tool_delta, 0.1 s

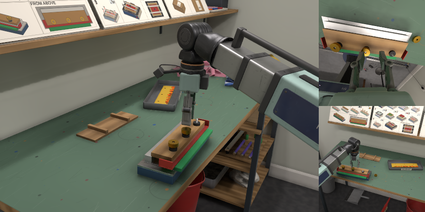R 93 351 828, -1 100 -1, 25 1 97, 40. Base. Camera 469, 1 36 93, 100 -3 0

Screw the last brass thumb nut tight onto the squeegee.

R501536496510511446500 B500500500
